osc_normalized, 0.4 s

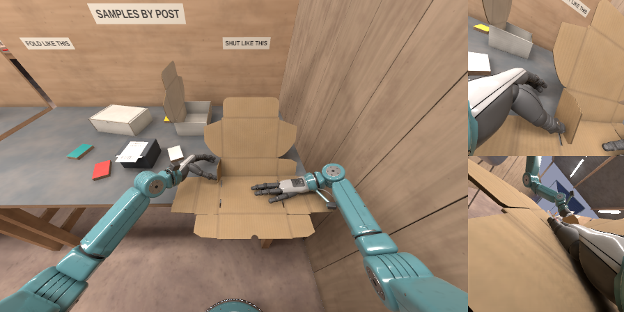R 497 -156 725, 0 45 -89, -1 89 45, 29, tips 56 104 74, 27 143 97, 5 153 102. L 580 80 818, 13 -90 -42, -98 -18 9, 88, tips 15 4 124, 21 -99 125, 4 -98 125. Base. Head 0 45. Camera 187 0 1273, 71 0 -71, 0 -100 0

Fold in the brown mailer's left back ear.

[0.000, 0.000, 0.000, 0.000, 0.000, 0.000, 0.70, 0.005, -0.003, -0.001, 0.000, 0.000, 0.000, 0.003, 0.006, 0.002, 0.091, -0.373, -0.049, -0.197, -0.055, -0.217, -0.85, 0.000, 0.007, 0.002, 0.000, 0.000, 0.000, 0.000, 0.000, 0.000, 0.000, 0.000, 0.000, 0.000, 0.000]
